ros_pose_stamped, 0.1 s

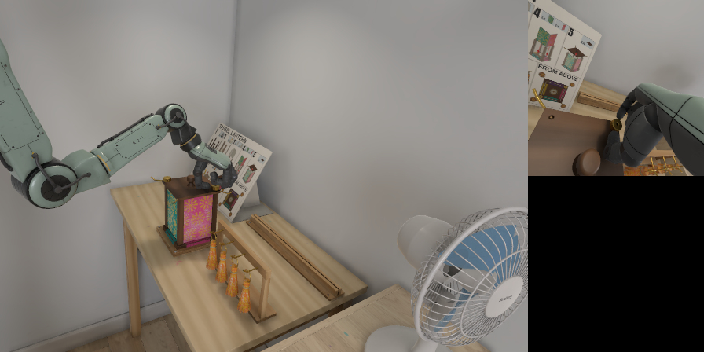R 592 221 193, 5 -1 -100, 98 -21 5, 18, tips 22 30 129, 23 82 131, 8 53 85, -13 49 77. Base. Camera 340 -715 660, 37 84 -39, 93 -36 10
pose: {position: {x: 0.5923, y: 0.2207, z: 0.1928}, orientation: {x: 0.779, y: 0.627, z: 0.013, w: 0.020}}
gripper: {position: 0.0181}
thumb: {thumb_x: 0.0222, thumb_y: 0.0304, thumb_z: 0.1286}
index: {index_x: 0.0228, index_y: 0.0821, index_z: 0.1307}
middle: {middle_x: 0.0084, middle_y: 0.0531, middle_z: 0.0848}
ring: {ring_x: -0.0133, ring_y: 0.0487, ring_z: 0.0766}
base: {forward: 0.0000, left: 0.0000, turn_left: 0.000}

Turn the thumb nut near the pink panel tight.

pose: {position: {x: 0.5934, y: 0.2202, z: 0.1936}, orientation: {x: 0.691, y: 0.722, z: 0.016, w: 0.018}}
gripper: {position: 0.0175}
thumb: {thumb_x: 0.0223, thumb_y: 0.0306, thumb_z: 0.1286}
index: {index_x: 0.0228, index_y: 0.0820, index_z: 0.1308}
middle: {middle_x: 0.0074, middle_y: 0.0527, middle_z: 0.0884}
ring: {ring_x: -0.0133, ring_y: 0.0487, ring_z: 0.0795}
